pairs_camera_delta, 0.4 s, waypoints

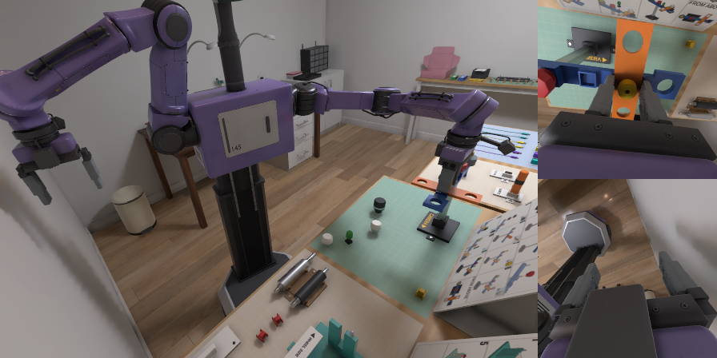R -448 24 578, 10 84 53, -87 33 -36, 94. L 498 13 706, 9 84 53, -75 40 -52, 40. Base. Camera 682, -10 -84 -53

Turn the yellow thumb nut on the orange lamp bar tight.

R: position x=+0 y=+0 z=+0 | L: position x=+0 y=-1 z=+0 rotation rx=-5.4 ry=-52.2 rz=-32.3
